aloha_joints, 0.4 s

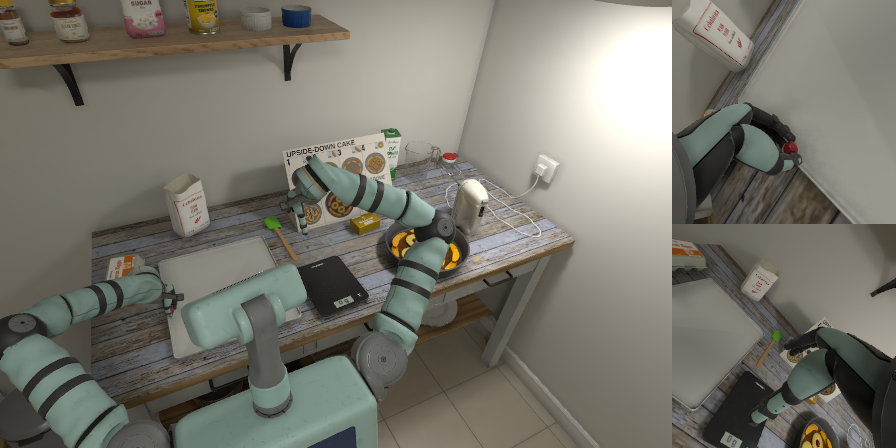R joints 137 81 -76 108 -118 113 -158, 471 -199 342, 0 0 -100, 100 0 0, 81, tips 13 -10 103, 18 89 104, 3 90 105. L joints 119 61 -111 101 96 -51 68, 587 151 36, -12 3 -99, -95 27 12, 15, tips 13 -25 105, 20 -53 105, 6 -54 105. Torso joints 166. Base. Camera -277 74 964, 70 -36 -62, -43 -90 4
[2.076, 1.070, -1.942, 1.766, 1.676, -0.882, 1.194, 0.19, 0.013, -0.025, 0.105, 0.020, -0.053, 0.105, 0.006, -0.054, 0.105, 2.390, 1.412, -1.328, 1.893, -2.058, 1.970, -2.761, 1.00, 0.013, -0.010, 0.103, 0.018, 0.089, 0.104, 0.003, 0.090, 0.105, 0.166, 0.000, 0.000, 0.000]

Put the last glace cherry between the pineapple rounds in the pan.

[2.185, 1.105, -1.924, 1.752, 1.860, -0.977, 1.110, 0.15, 0.013, -0.027, 0.104, 0.020, -0.051, 0.105, 0.006, -0.052, 0.105, 2.389, 1.411, -1.328, 1.893, -2.058, 1.969, -2.761, 1.00, 0.013, -0.010, 0.103, 0.018, 0.089, 0.104, 0.003, 0.090, 0.105, 0.166, 0.000, 0.000, 0.000]
